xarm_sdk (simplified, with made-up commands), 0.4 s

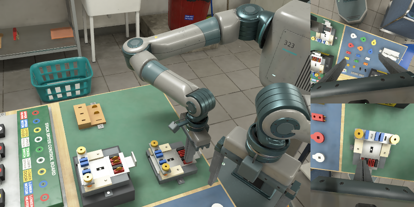R 498 -146 49, 0 0 -100, -45 -89 0, 1. L 682 93 294, 0 0 -100, 0 100 0, 128. Base. Camera 1069 154 845, -58 -48 -66, -67 74 5
right.set_servo_cartesian([498.3, -145.6, 48.8, 180.0, 0.1, -26.7])
right.set_gripper_position(6)
left.set_servo_cartesian([682.5, 92.9, 293.7, 179.9, -0.1, -179.9])
left.set_gripper_position(850)
base.move(0.0, 0.0, 0.0)

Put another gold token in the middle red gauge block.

right.set_servo_cartesian([505.7, -213.0, 93.4, 180.1, 0.0, -26.7])
right.set_gripper_position(46)
left.set_servo_cartesian([682.5, 93.4, 293.8, 179.9, -0.1, -179.9])
base.move(0.1, 0.0, 0.0)
